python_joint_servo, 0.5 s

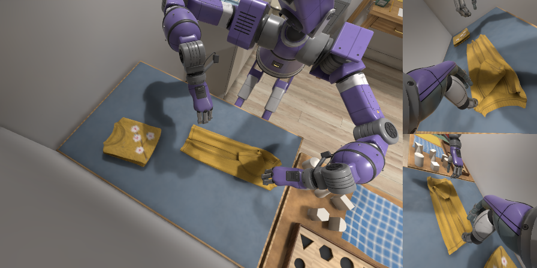R joints -22 121 68 111 106 -54 3, 521 -165 178, 0 -1 -100, 69 73 -1, 35, tips 15 22 124, 21 72 125, 4 72 125, -12 72 122. L joints 108 48 -62 83 101 -75 -41, 586 186 84, 0 0 -100, -32 95 0, 36, tips 15 -21 125, 21 -72 126, 4 -72 125, -13 -73 121. Torso joints 284. Base. Camera 844 -18 785, -37 -17 -92, -49 87 3
right.servo_j([-0.377, 2.106, 1.182, 1.941, 1.848, -0.940, 0.047])
right.gripper.move(0.035)
right.move_thumb(0.015, 0.022, 0.124)
right.move_index(0.021, 0.072, 0.125)
right.move_middle(0.004, 0.072, 0.125)
right.move_ring(-0.012, 0.072, 0.122)
left.servo_j([1.893, 0.846, -1.085, 1.454, 1.766, -1.313, -0.720])
left.gripper.move(0.036)
left.move_thumb(0.015, -0.021, 0.125)
left.move_index(0.021, -0.072, 0.126)
left.move_middle(0.004, -0.072, 0.125)
left.move_ring(-0.013, -0.073, 0.121)
torso.move(0.284)
base.move(0.000, 0.000, 0.000)

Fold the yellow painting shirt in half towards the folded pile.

right.servo_j([-0.392, 2.096, 1.212, 1.919, 1.937, -0.962, -0.104])
right.move_middle(0.004, 0.071, 0.125)
left.servo_j([1.894, 0.764, -1.073, 1.275, 1.825, -1.422, -0.990])
left.move_thumb(0.015, -0.021, 0.124)
left.move_ring(-0.013, -0.072, 0.122)
